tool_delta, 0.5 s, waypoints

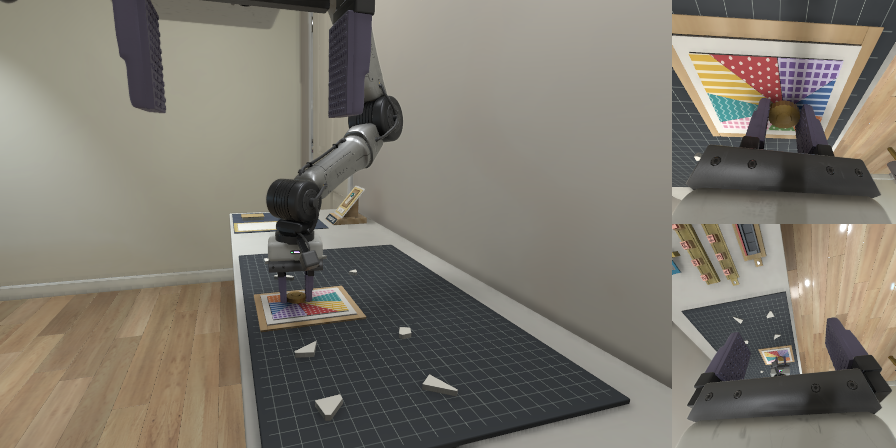R -46 -24 217, 0 100 0, -96 0 -28, 94. L -71 280 647, 0 100 0, -99 0 -15, 35. Base. Camera 314, 0 22 97, 100 -1 0

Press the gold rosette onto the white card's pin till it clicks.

R500500500 L500500507500500500492 B500500500
